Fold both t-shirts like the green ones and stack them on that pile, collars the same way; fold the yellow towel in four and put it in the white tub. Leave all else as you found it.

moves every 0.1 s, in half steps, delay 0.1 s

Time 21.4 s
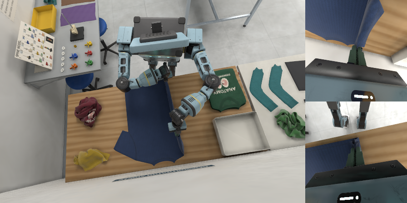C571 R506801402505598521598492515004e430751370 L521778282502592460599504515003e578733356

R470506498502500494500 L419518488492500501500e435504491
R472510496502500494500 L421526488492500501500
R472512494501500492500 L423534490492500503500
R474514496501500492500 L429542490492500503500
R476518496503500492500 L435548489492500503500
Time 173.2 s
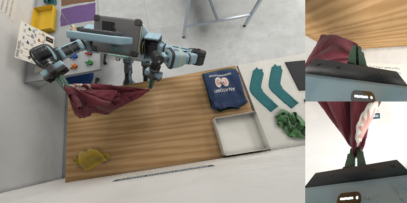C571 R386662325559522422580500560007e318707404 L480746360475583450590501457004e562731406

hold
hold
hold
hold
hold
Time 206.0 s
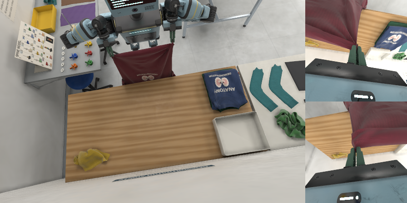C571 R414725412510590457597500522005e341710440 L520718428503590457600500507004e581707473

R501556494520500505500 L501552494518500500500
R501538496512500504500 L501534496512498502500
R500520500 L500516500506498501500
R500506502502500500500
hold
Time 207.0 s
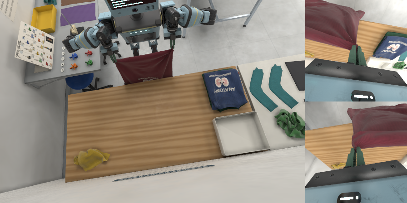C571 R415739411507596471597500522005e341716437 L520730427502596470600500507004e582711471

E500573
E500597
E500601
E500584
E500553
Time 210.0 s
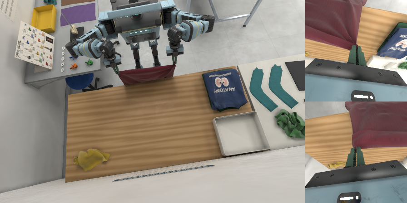C571 R418752392508594468597500523005e344723432 L523746403502595468600500506004e580719464

R507536450496500499500 L510544439494500501500
R507538448496500499500 L510548441
R509538449494500499500 L508548443494500499500
R509540449 L508550443
R507538448496500499500 L508550443496498499500
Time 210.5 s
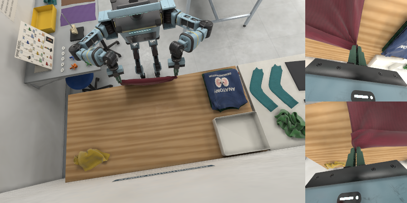C571 R420762378508593465597500523005e347728428 L526759387502593465600500506004e578726459

R507540447496498499500 L508550443494498499500
R507542448494498499500 L510550445494500499500
R509542449e520516487 L510550445494500499500
R509542447496500497500e520514487 L508550443e480522481
R508540445494500497500 L508550443496500501500e479520479
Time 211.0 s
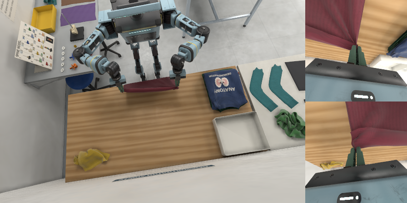C571 R422774364509592462597501523005e352734425 L528773371503592461600500507004e573733453

R507542447494500499500 L508548441494500501500e477520479
R507546447494500499500 L510548441492500499500
R510544445494500499500 L508546441492500499500
R508548443494500499500 L510550441494500499500
R510548443492500497500 L510546441494498499500
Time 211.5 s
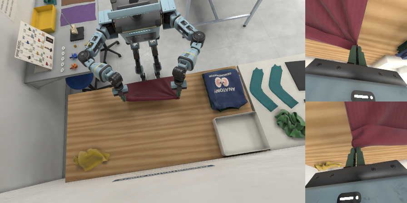C571 R424786349509590458597501523005e359740421 L530786355503590457600500506004e566740447

R510548445 L508544443494498499500
R508538457496500499500 L506536454494500499500
R504524470496500499500 L506524469
R502510486496500499500 L504510484
R501502496e502494500 L499502494498500500500
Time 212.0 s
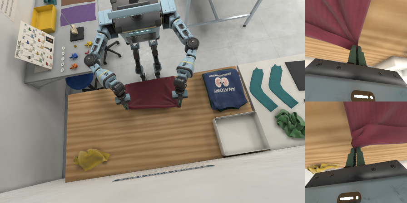C571 R426797336511588454597500523005e368747418 L533797342503588453600500506004e556746441

hold
hold
hold
hold
hold
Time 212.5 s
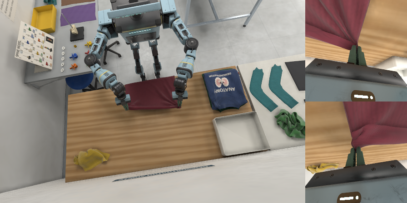C571 R426797336511588453597500523005e368746418 L533798341503588453600500506004e555746440

hold
hold
hold
hold
hold
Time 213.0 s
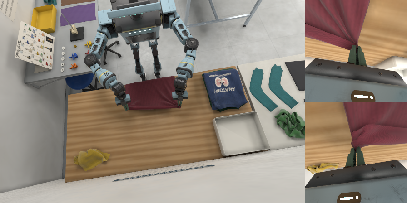C571 R426797336511588453597500523005e368746418 L533797341503588453600500506004e555746441

hold
hold
hold
hold
hold
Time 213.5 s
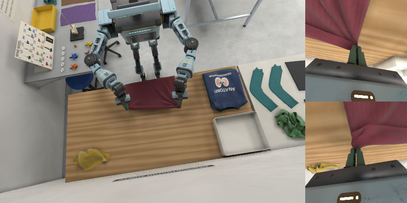C571 R426797336511588453597500523005e368746418 L533797341503588453600500506004e555746441

hold
hold
hold
hold
hold
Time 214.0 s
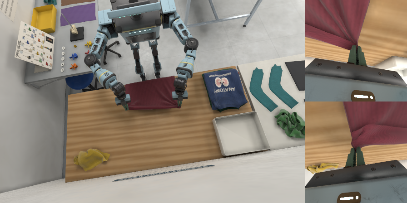C571 R426797336511588453597500523005e368746418 L533797341503588453600500506004e555746441

hold
hold
hold
hold
hold
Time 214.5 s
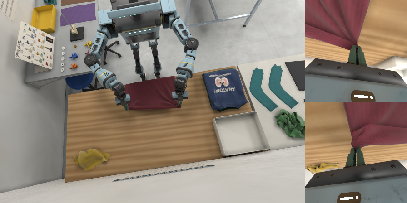C571 R426797336511588453597500523005e368746418 L533797341503588453600500506004e555746441

hold
hold
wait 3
B501500500
B507500500
B517500500
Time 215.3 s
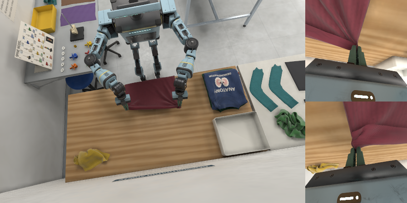C571 R426797336511588453597500523005e368746418 L533797341503588453600500506004e555746440

B528500500
B538500501
B547500501
B555500501
B560500501
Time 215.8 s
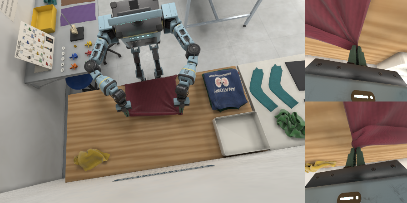C571 R429797320511588453597500523005e370746401 L535797326503588453600500506004e558746424

B564500501
B566500501
B566500501
B564500501
B561500501
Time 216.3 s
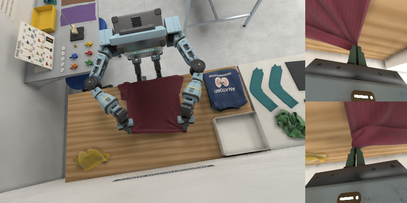C571 R434797285511588453597500523005e376746366 L541797291503588453600500507004e563746390

L500498502 B555500501
B548500501
B539500500
B529500500
B519500500
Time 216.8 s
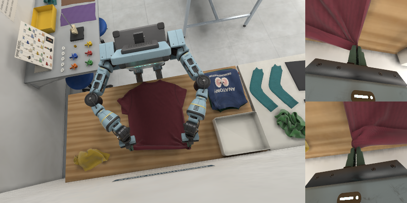C571 R439798256511588453597500524005e380746338 L545798262503588453600500507004e567746362

hold
hold
hold
hold
hold
